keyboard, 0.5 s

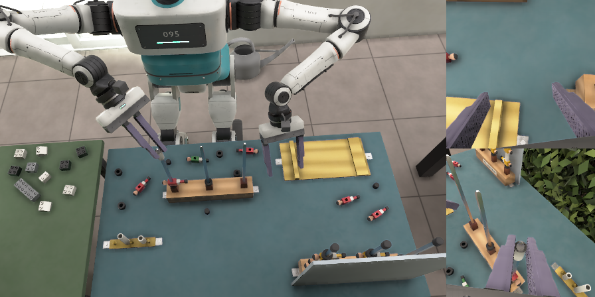R -208 811 433, 52 71 -47, -67 0 -74, 17. L 157 1035 481, 13 85 -52, -97 -1 -26, 95. Base. Camera 1835, -4 88 47, 100 4 0

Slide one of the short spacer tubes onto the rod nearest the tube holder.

R> f106 x16 L> d113 f9 s47 k5 q6 l2
